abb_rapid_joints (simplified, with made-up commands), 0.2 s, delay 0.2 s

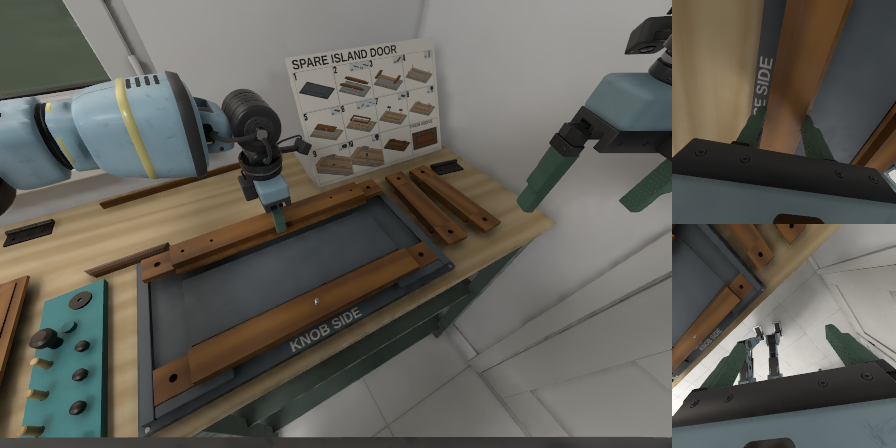R joints 156 58 -99 116 116 -101 59, 415 -277 250, 0 0 -100, 0 -100 0, 110. L joints 128 25 -103 86 -82 81 -3, 566 124 57, 0 0 -100, -88 -47 -1, 48. Torso joints 365. Base. Head 0 49. Camera 207 0 443, 66 0 -75, 0 -100 0
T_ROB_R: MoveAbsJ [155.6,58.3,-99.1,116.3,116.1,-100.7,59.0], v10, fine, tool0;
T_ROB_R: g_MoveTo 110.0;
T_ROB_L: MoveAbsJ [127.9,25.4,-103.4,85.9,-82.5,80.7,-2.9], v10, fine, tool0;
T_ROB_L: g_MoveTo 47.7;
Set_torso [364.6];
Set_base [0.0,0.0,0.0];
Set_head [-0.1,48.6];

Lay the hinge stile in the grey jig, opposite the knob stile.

T_ROB_R: MoveAbsJ [155.6,58.4,-99.1,116.4,116.1,-100.7,59.0], v10, fine, tool0;
T_ROB_L: MoveAbsJ [127.7,25.1,-103.7,85.7,-82.5,81.1,-2.8], v10, fine, tool0;
T_ROB_L: g_MoveTo 37.7;
Set_base [-0.2,0.1,0.0];
